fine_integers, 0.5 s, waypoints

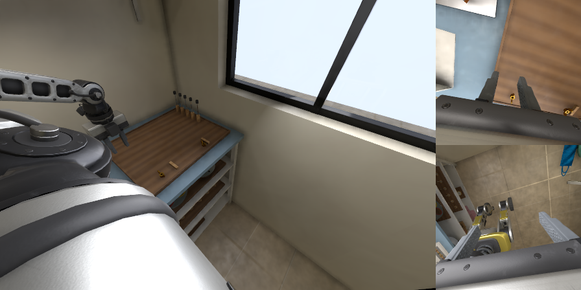R 249 -205 406, 0 0 -100, 0 -100 0, 110. L 155 601 141, 0 1 -100, 99 12 0, 36. Base. Head 43 44. Camera 100 56 540, 53 49 -69, 68 -73 0
24861,-20495,40630,31413,-7,0,11000,15546,60068,14064,-20776,-23529,-79,3629,0,0,0,7508,7601

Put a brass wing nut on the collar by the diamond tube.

24871,-20488,40633,31416,-7,2,11000,21619,47513,6903,-20775,-23593,0,3629,-5,-1,-2,7502,7600
